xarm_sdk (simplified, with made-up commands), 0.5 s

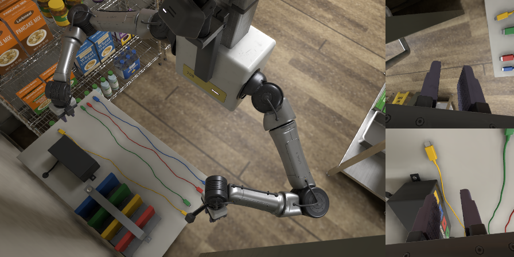R 489 -429 143, 15 -3 -99, -99 -1 -15, 30. L 430 324 234, 19 22 -96, -44 -85 -28, 26. Base. Camera 629 298 1267, -37 -21 -91, -63 78 7
right.set_servo_cartesian([489.3, -429.3, 143.4, -171.2, -1.6, -89.8])
right.set_gripper_position(270)
left.set_servo_cartesian([429.9, 323.8, 233.8, -163.6, -3.7, -28.2])
left.set_gripper_position(236)
base.move(0.0, 0.0, 0.0)

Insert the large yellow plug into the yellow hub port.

right.set_servo_cartesian([532.3, -452.9, 59.8, -178.5, -6.5, -70.5])
left.set_servo_cartesian([443.6, 274.0, 159.2, -167.3, -11.6, 22.8])
base.move(-0.2, 0.0, 0.0)
